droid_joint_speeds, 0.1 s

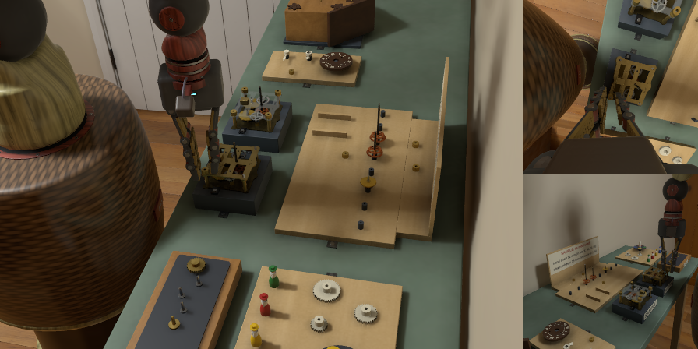R joints 6 -12 40 132 0 20 -101, 302 -26 75, -1 0 -100, 100 10 -1, 16. Torso joints 213. Camera 499 -851 744, -10 76 -64, 100 6 -8

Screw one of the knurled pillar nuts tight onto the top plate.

[0.01, -0.05, 0.02, 0.04, 0.06, -0.08, -0.24, 1.00, 0.000]
